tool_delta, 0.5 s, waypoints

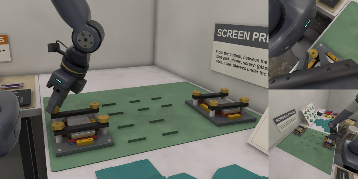R -219 249 615, -49 86 11, 23 0 97, 31. Base. Camera 320, 0 31 95, 100 -1 0

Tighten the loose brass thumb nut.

R500499499506483488507 B500500500
